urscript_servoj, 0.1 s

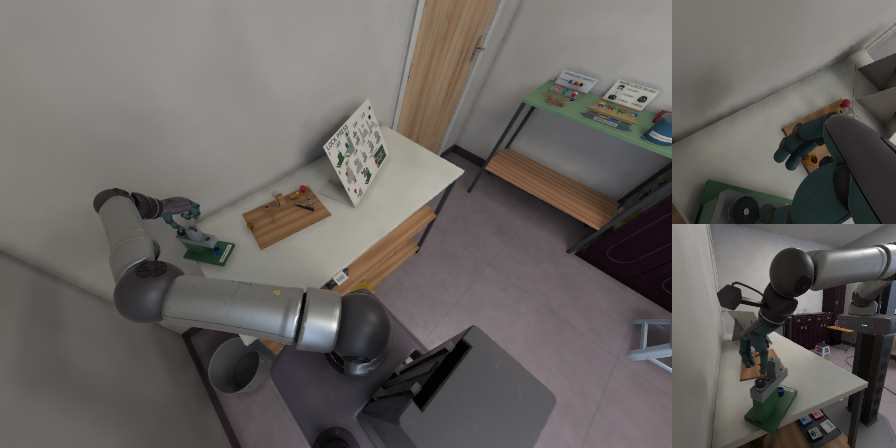R joints -44 78 -62 45 24 71 81, 711 168 148, 0 0 -100, 40 -92 0, 42, tips 15 17 124, 23 73 125, 6 73 125, -10 40 66, -21 39 59. Torso joints 728. Base. Camera 0 108 805, 46 -39 -80, -65 -76 0
servoj([-0.7646, 1.3558, -1.0803, 0.7852, 0.4197, 1.2328, 1.4088])
rq_move(144)
set_thumb([0.015, 0.017, 0.124])
set_index([0.023, 0.073, 0.125])
set_middle([0.006, 0.073, 0.125])
set_ring([-0.010, 0.040, 0.066])
set_little([-0.021, 0.039, 0.059])
set_torso([0.728])
set_base([0.000, 0.000, 0.0000])

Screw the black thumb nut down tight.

servoj([-0.8214, 1.2973, -1.0512, 0.9283, 0.4065, 1.0472, 1.2234])
rq_move(153)
set_thumb([0.015, 0.020, 0.124])
set_middle([0.006, 0.074, 0.125])
set_little([-0.021, 0.040, 0.059])
set_base([0.000, 0.000, -0.0003])
